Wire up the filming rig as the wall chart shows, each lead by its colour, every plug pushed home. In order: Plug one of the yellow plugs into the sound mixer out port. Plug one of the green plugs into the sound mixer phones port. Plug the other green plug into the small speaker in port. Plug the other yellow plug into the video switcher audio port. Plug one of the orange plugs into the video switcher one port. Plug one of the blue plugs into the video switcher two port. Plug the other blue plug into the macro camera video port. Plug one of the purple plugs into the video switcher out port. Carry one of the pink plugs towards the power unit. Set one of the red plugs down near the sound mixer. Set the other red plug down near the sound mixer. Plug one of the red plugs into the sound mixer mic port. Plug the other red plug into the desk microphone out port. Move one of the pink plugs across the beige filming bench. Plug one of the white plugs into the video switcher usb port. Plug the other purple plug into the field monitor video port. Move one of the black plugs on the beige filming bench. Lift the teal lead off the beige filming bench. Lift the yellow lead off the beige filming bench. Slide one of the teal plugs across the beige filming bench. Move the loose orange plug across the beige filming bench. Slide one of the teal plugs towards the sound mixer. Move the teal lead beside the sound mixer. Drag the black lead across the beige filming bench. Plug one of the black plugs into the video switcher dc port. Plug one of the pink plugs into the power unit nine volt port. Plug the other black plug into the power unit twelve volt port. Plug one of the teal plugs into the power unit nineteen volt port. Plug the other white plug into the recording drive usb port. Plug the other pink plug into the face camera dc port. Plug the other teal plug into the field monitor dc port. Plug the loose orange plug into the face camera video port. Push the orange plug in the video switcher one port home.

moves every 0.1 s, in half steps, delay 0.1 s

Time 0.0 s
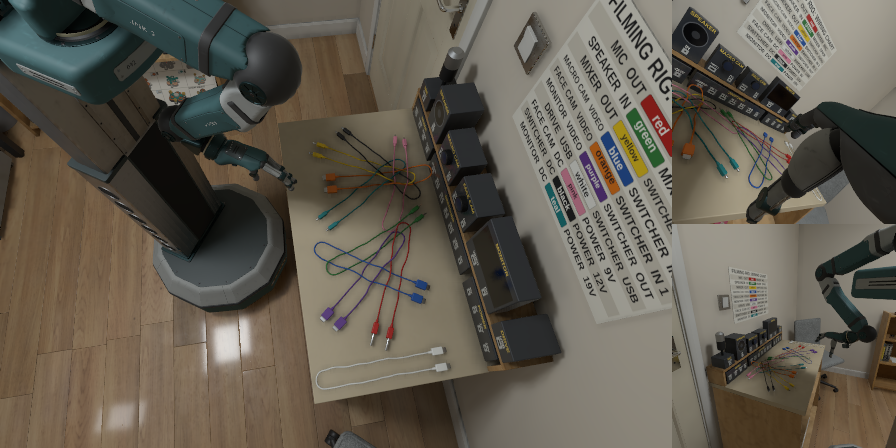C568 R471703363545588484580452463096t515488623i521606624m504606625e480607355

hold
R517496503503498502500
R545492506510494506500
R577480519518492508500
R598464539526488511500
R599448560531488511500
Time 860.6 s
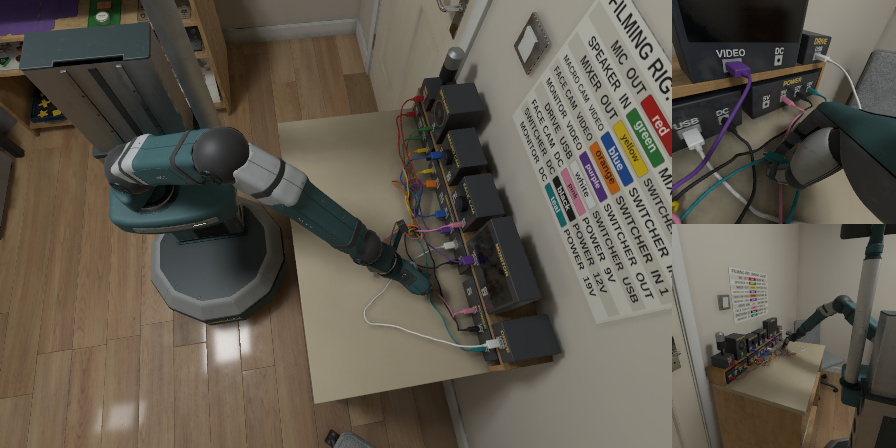C568 R566741314543585530559498420005t515532624i515561626m507544574e457645343

Rt500504500i501494500
Rt500503499i501495498
Rt501512496i502487495m500500498
Rt502521492i503480491m500500497
Rt503523490i504478490m500500497
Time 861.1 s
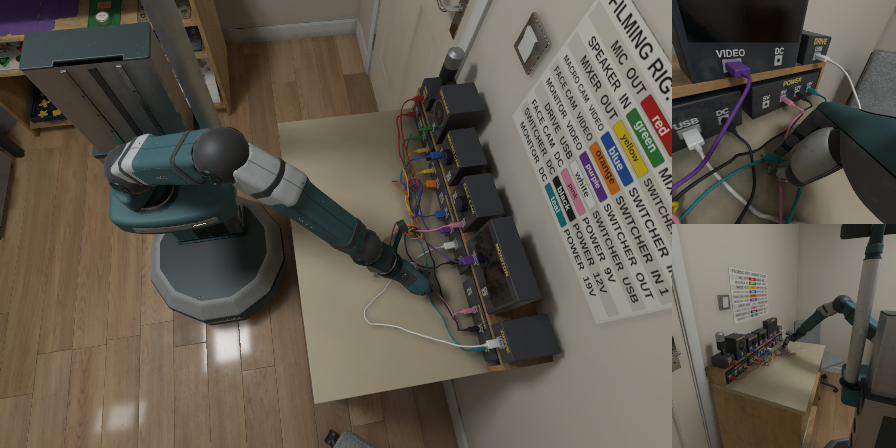C568 R566741314543585530559498420001t515535624i516557625m507544574e457645343

Rt503523491i505477490m500500497
Rm500500497
Rm500500497
Rt503522491m500500497
hold
R500498500m500500497
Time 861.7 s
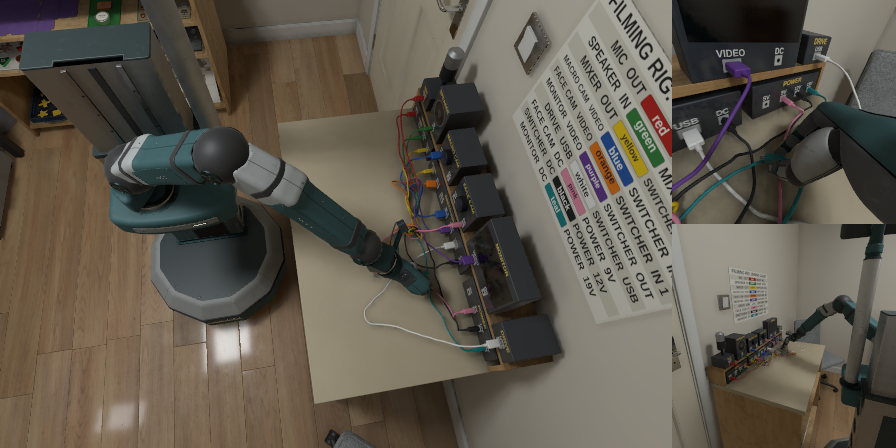C568 R566741314543585530559498420000t515537624i516556625m507544568e457645343

R497488498
R494478494m500500497
R492472493
R494476494500502500500
R497486498
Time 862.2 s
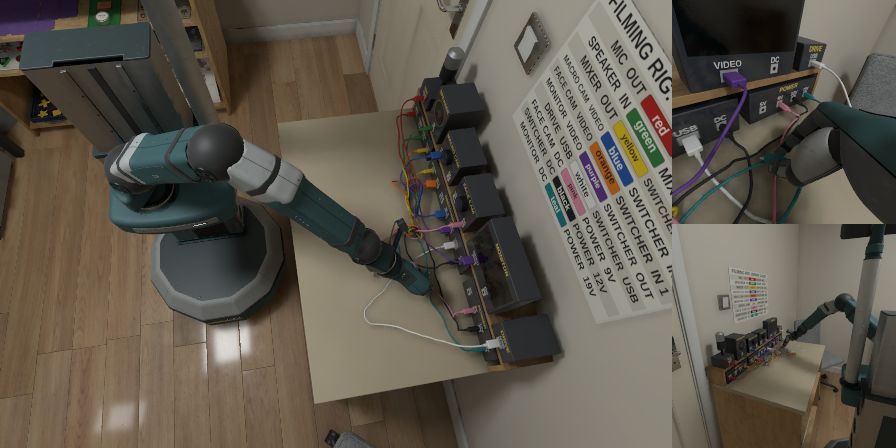C568 R565736313543585530559498419000t515537624i516557625m507545564e455643343

hold
hold
hold
R503488488507510495500
R503476474516522489500
R506468466523528484500
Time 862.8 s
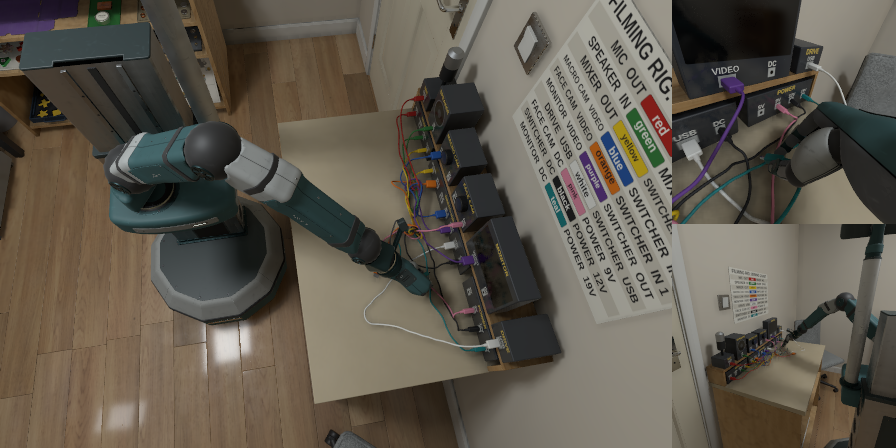C568 R565734312545584530557499418000t515537624i516557625m507544564e454641343

R507468465524530482500
R510468464524528482500
R514470464524528482500
R521474468522524483500
R523478472521522484500
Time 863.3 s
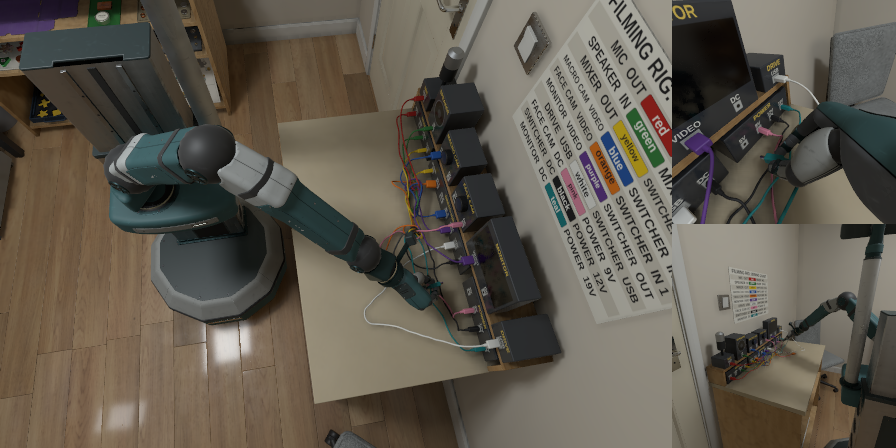C568 R568726304565568533535512407000t515537624i516556625m507544564e453641341

R520484477517516487500
R517486482513512489500
R518490485511510490500
R517492487510510492500
R517490487511510493500
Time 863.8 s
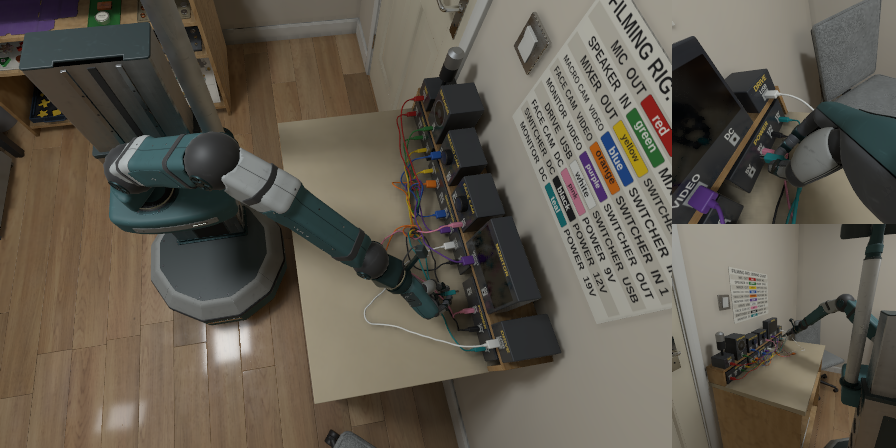C568 R574721299577556532523522405000t515536624i516556625m507544564e455644339

R514490487510510492500
R510494492506506494500
R504498498
Rt504523491m500501499
hold
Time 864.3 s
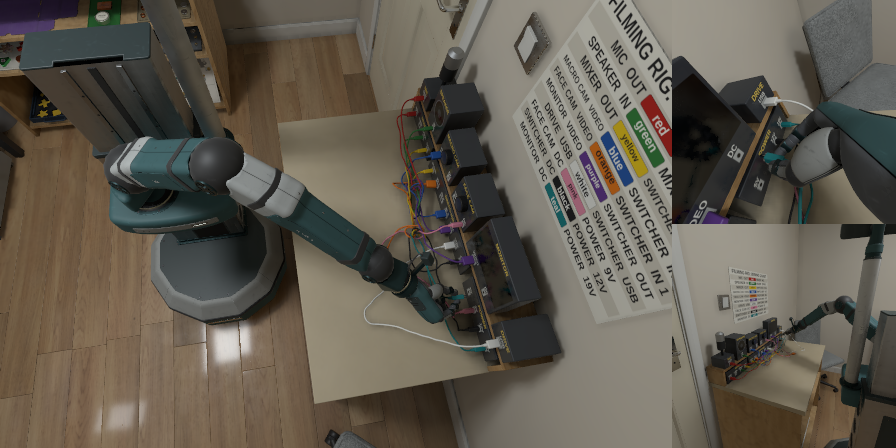C568 R577719296581550531519527406000t515536624i516556625m507544564e456646338

hold
hold
hold
hold
hold
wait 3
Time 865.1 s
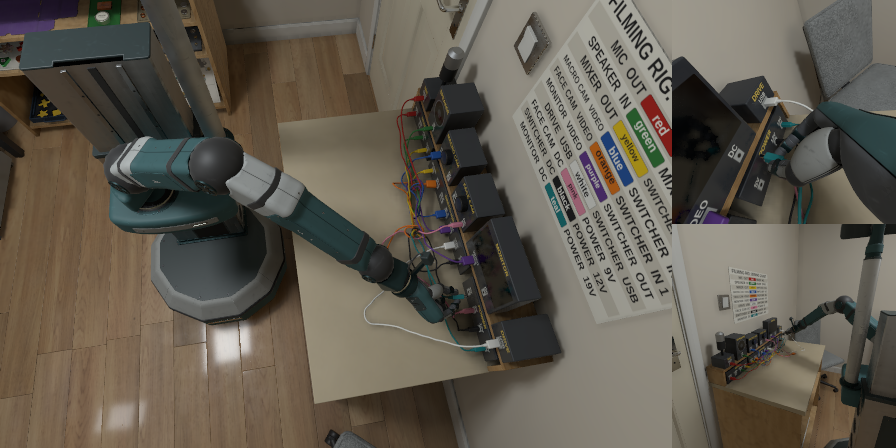C568 R577719296581550531519527406000t516536624i516556625m507545563e456646338

hold
R511498502495496504500
R521498503490490508500
R529498506488488509500
R530498504489488507500
R529498503489488507500
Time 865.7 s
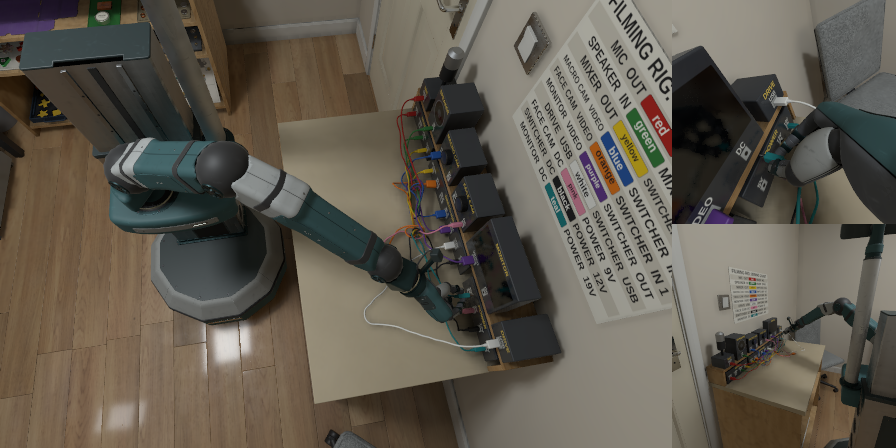C568 R581719297577556532524522405000t516536624i516556625m507545563e458648338

R524498502489490507500
R515498502494494503500
R506498501497498501500
hold
hold
R499500502
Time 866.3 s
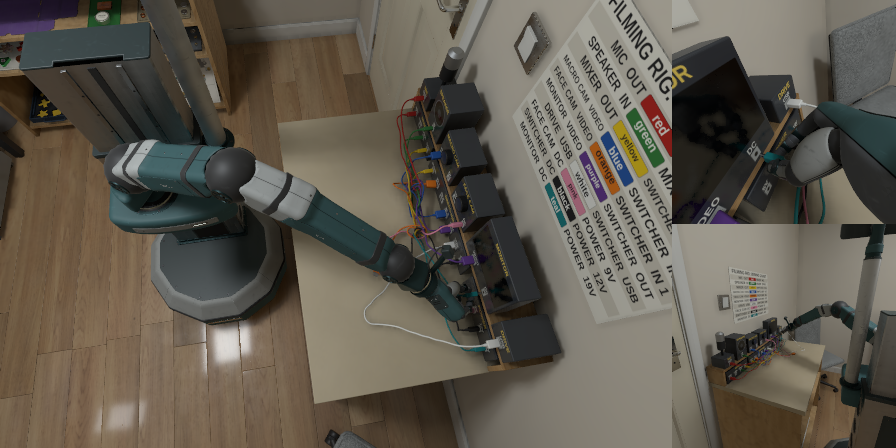C568 R585719297572560533529517406000t516536624i516556625m507545563e461653338

hold
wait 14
R503500499495498497500
R504500500492496493500t503528487i505474486
R504502500492496490500i506473486
R504500500492498490500t504529487
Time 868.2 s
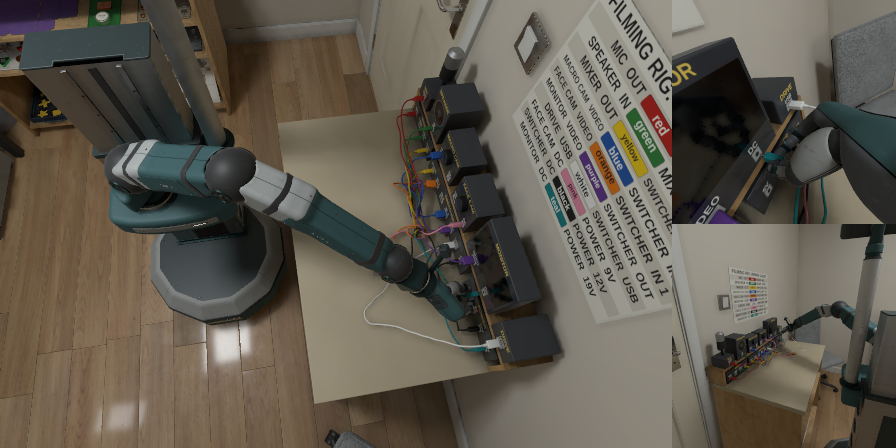C568 R586719297574559532531513406000t516536624i516556625m507545563e461653338

R506500501494498494500
R511500502t503529486
R512500503
R511500502
R511500504500500500500
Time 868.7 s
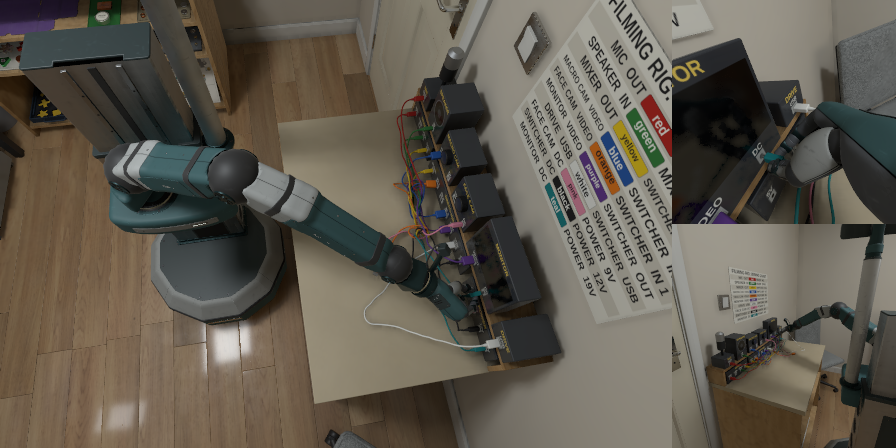C568 R588719298575558531532509406000t516536624i516556625m507545563e462654338

R517500507500498500500
R518500508
R521500508
R517500507
Rt504529487i505473486
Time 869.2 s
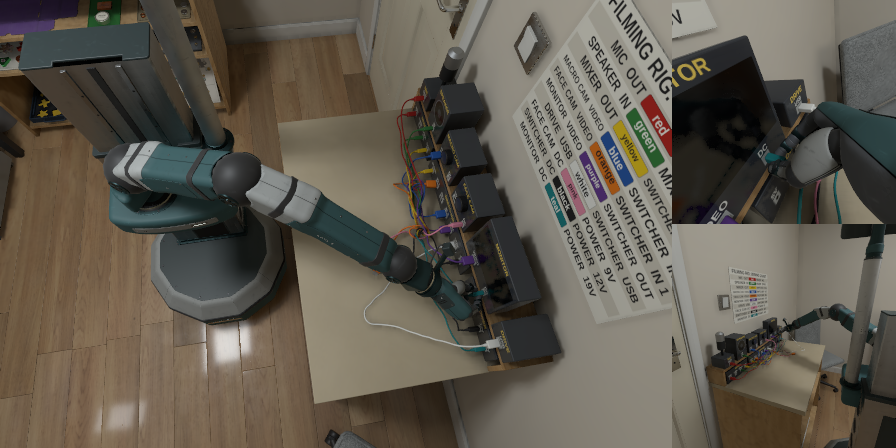C568 R590719298575558532533509406000t514536624i516555625m507545563e463657338

R512502507
hold
Rt503522491i504479490
R509500505t501508498i501492498
R506500501t500499500i500501500
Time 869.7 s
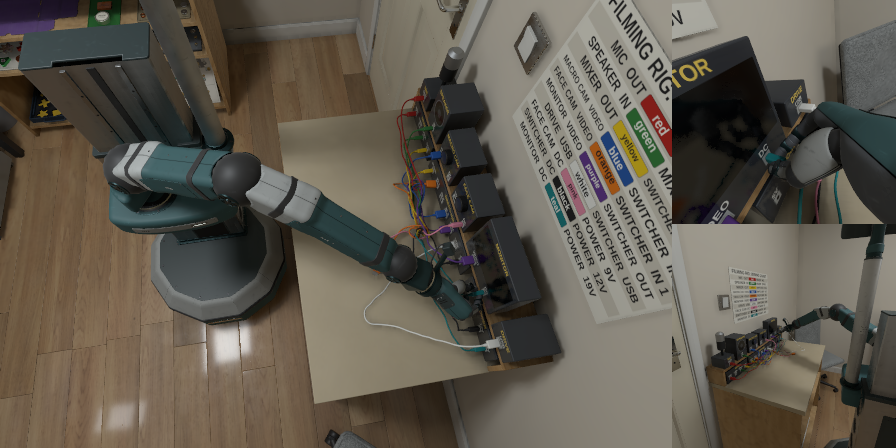C568 R590719298575558532533509406000t514535624i516555625m507545563e463657338

R504502500t501497500i500503500
R498502499t501496500i500505500
R488494497t501495500i499507500m500498503
R479484497500502500500t501497500i499506500m500499504
R473476496499502502500i499503500m499500506
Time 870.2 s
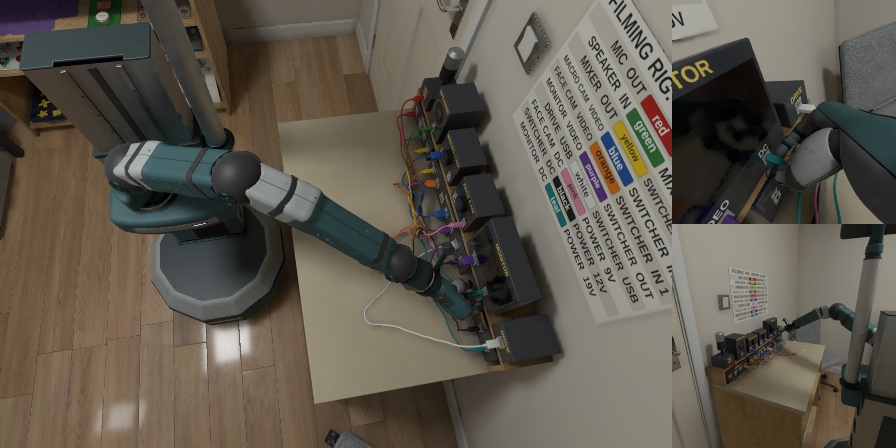C568 R589718298575558532533509406009t515530624i516562625m507544565e462656338

R467474492496500507500m500500504
R459468490492496514500m500498505
R449464489486490520500m500499504
R439466485477482528500m500499503
R430472480470476536500m500500502
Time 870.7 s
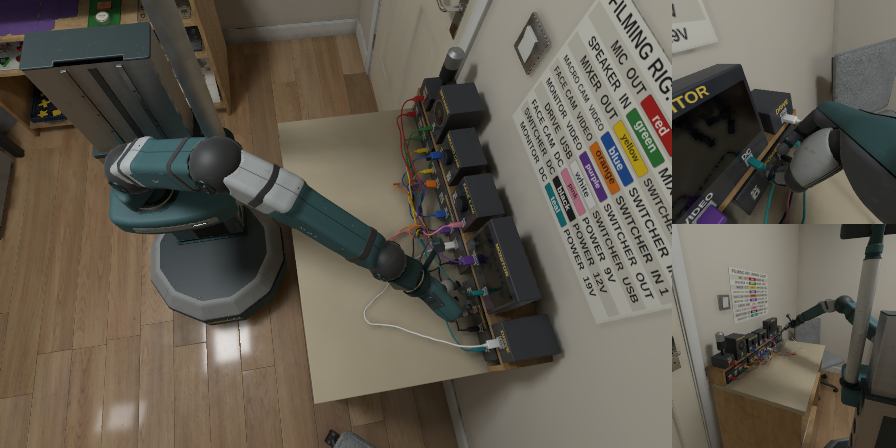C568 R578711295567568530536505407010t515529624i515564625m507543572e456645338

R423480473465466544500m500501502
R416486469462460549500
R415488467462454549500
R417490468466452547500
R432494474474460540500
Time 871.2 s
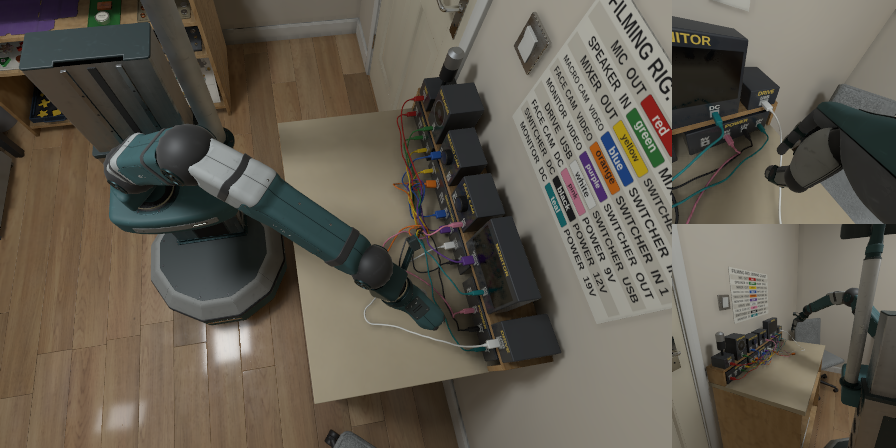C568 R556708287527595518565496424010t515529624i515564625m507544574e446636337

R451498481483470529500
R476498490491484516500
R491498495
hold
hold
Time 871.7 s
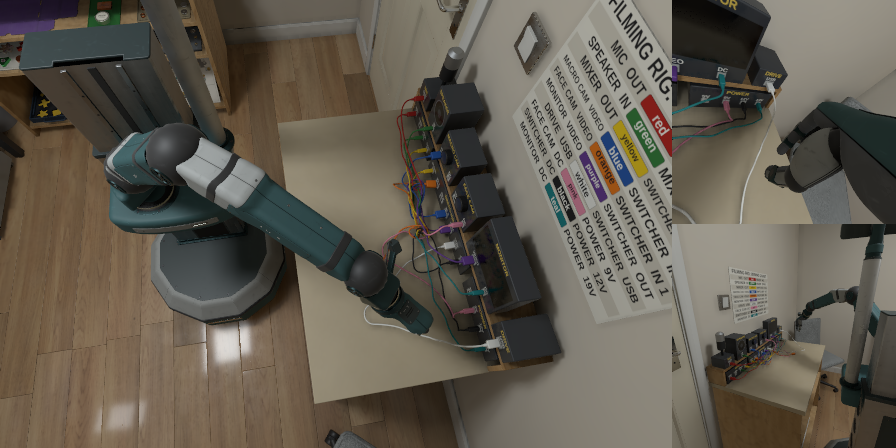C568 R547707284507599510578501437010t515529624i515564625m507544574e443634336

B499500500
B493500500
B482500500
B469500500
B457500500
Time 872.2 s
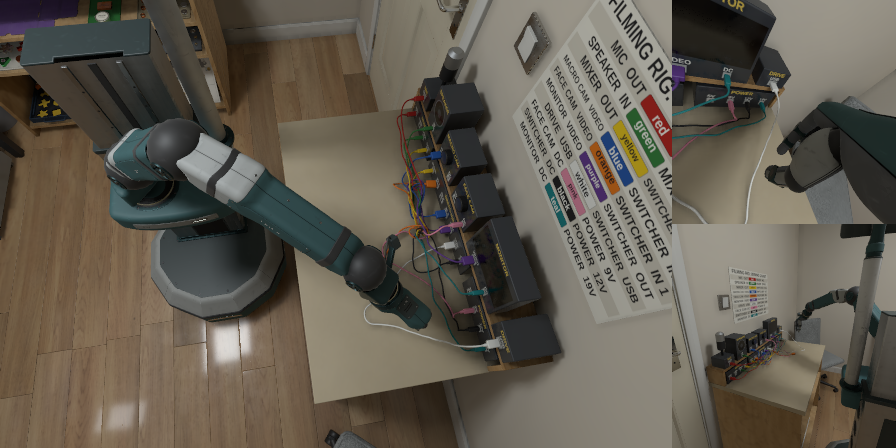C568 R546707288507599510578501437010t515529624i515564625m507544574e443634339

B447500500
B440500500
B436500500
B434500500
B435500500
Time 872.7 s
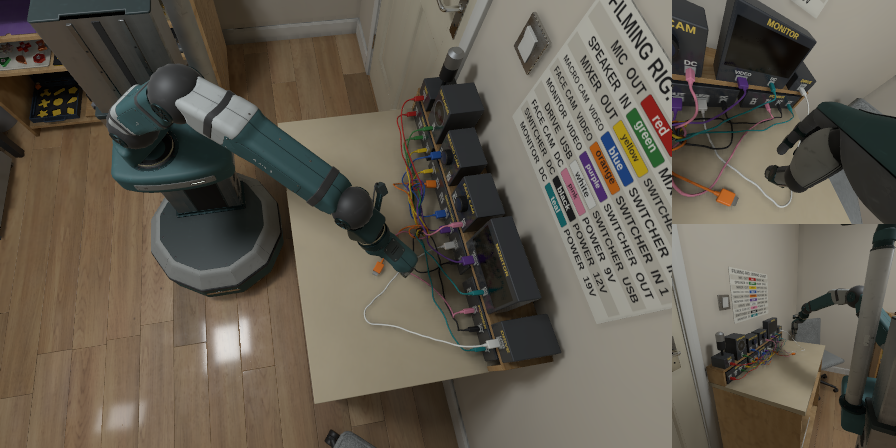C568 R541707317507599510578501437010t515529624i515564625m507544574e439634366

B439500500
B446500500
B455500500
B467500500
R499502497 B480500500
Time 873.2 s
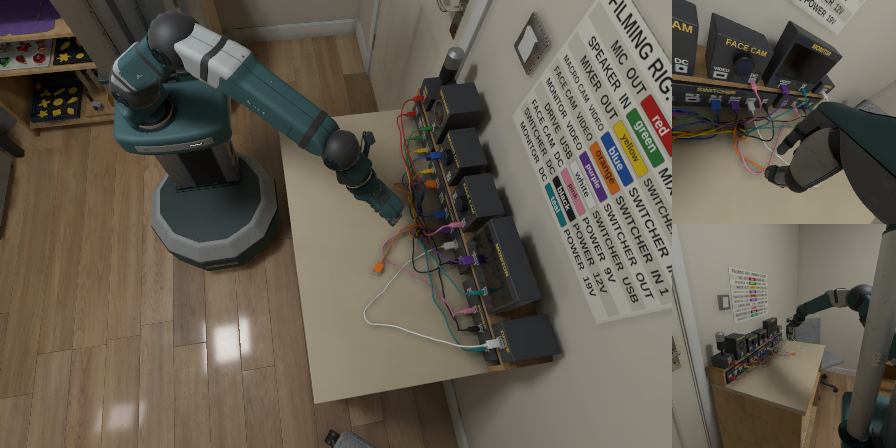C568 R537707345507599510578501437010t515529624i515564625m507544574e434634396

hold
hold
hold
hold
R499508474496498502500t500497500i500503500
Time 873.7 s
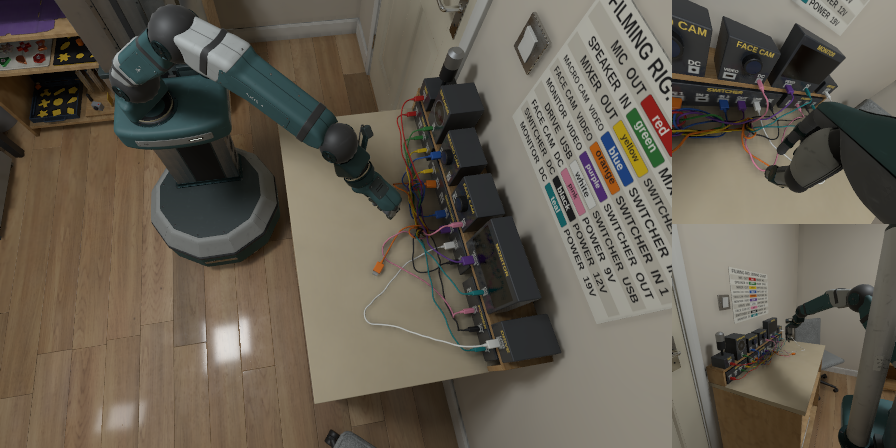C568 R536707348507599510578501437010t515529624i515564625m507544574e433634401

R499520442493496505500t500496500i500505500
R500534412489494507500i500504500
R501544399486492508500
R500562398486492508500
R499576411489492507500
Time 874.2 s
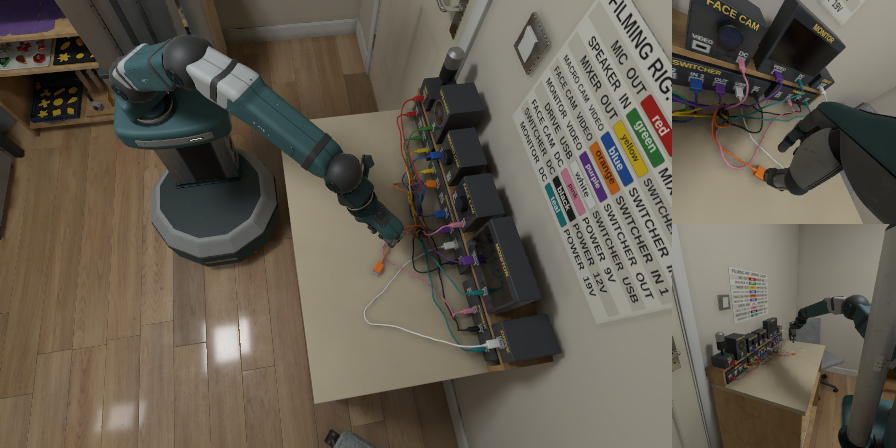C568 R536715329501600502581500441016t515525624i515568625m507544574e438643393

R500572440493494505500
R499558467495498501500
R497532485
R499510495498500499500
hold
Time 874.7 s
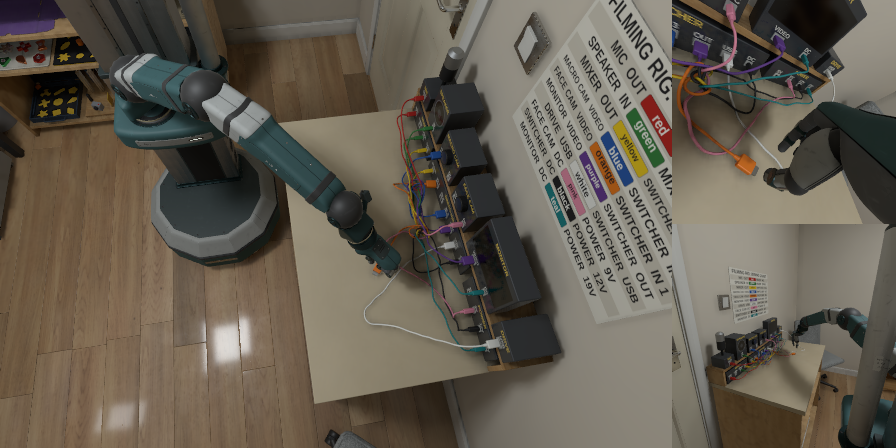C568 R536729318498600497583500444016t515525624i515569625m507544574e442656384

hold
R503518506500498500500
R507540516
R511556520500496500500
R509556519
R506548513500498500500
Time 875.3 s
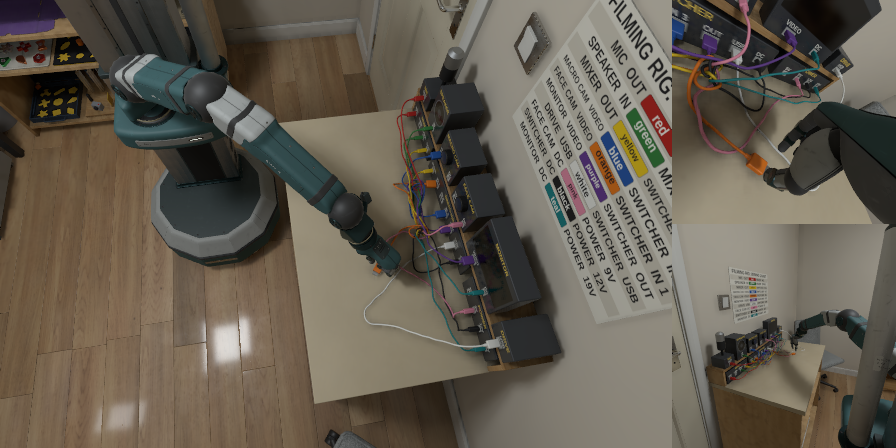C568 R538736321498600497583500445016t515525624i515569625m507544574e444658385

R503536506
R502520501
hold
hold
Rt500504500i500496500
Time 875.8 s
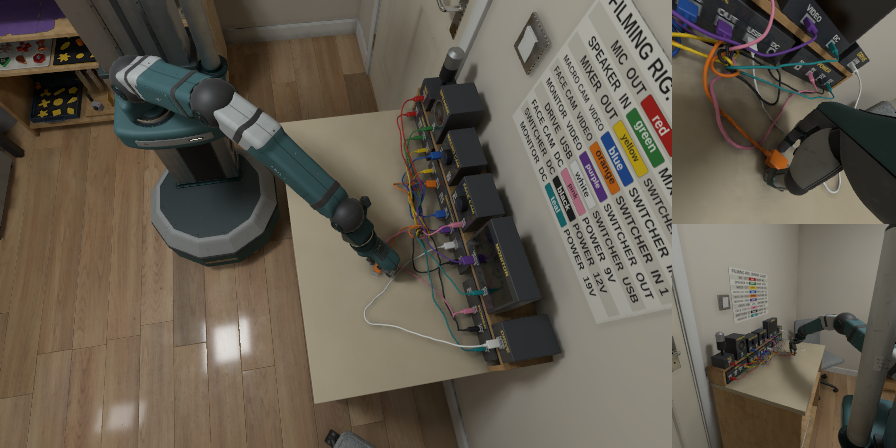C568 R539744322498600497584500446016t515525624i515568625m507544574e445661384

hold
Rt500504500i500495500
Rt500503500i500495500
Rt500503500i501495500
Rt500501500
Rt500507498i501491497m500500499
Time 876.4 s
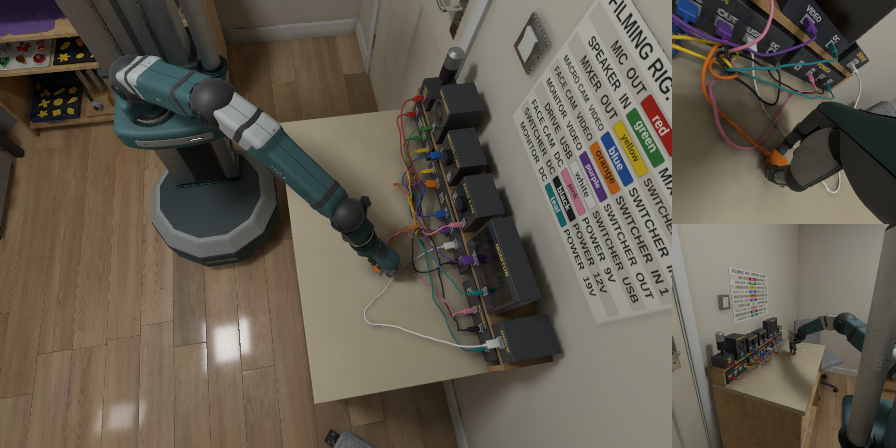C568 R539744322498600497584500446009t515529624i515563626m507544574e445661384

Rt501517495i502483494m500500497
Rt502524491i504477490
Ri504479491m500500497
Rt503524491i504477490m500500497
Rt503523492m500500497
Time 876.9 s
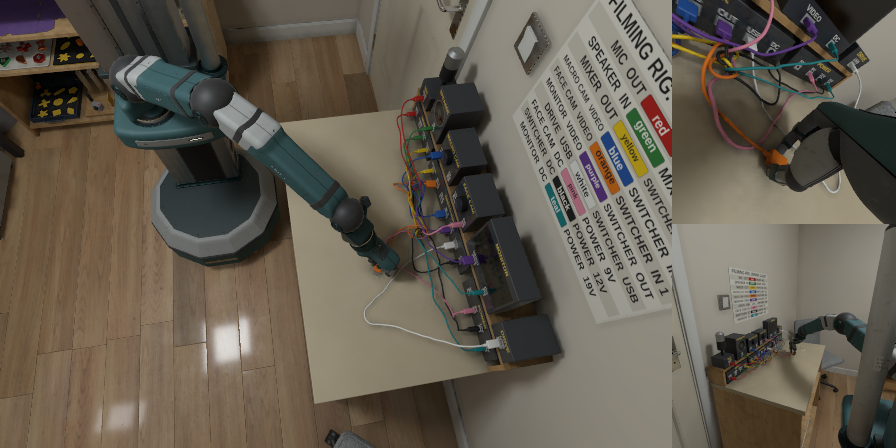C568 R538744322498600497584500446006t515531624i517561625m507544571e445661384

R499498502m500500497
R497486505
R498470508m500500497
R497462510500498500500
R498466508m500500497
